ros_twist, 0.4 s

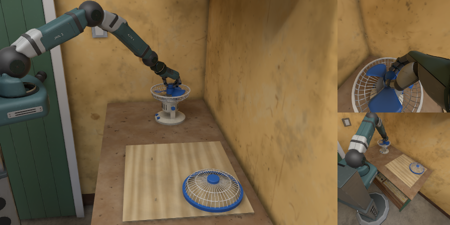R 793 130 202, 21 48 -85, 87 -49 -6, 25, tips 14 26 124, 24 67 125, 7 67 125. Base. Camera -32 -1189 777, 47 77 -43, 85 -52 1

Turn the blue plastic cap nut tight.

twist: {linear: {x: 0.001, y: 0.005, z: -0.001}, angular: {x: -1.18, y: -0.18, z: 1.30}}
gripper: {position: 0.029}
thumb: {thumb_x: 0.001, thumb_y: -0.004, thumb_z: 0.000}
index: {index_x: 0.000, index_y: 0.003, index_z: 0.001}
middle: {middle_x: 0.000, middle_y: 0.007, middle_z: 0.001}
cmd_vel: {linear: {x: 0.000, y: 0.000}, angular: {z: 0.000}}
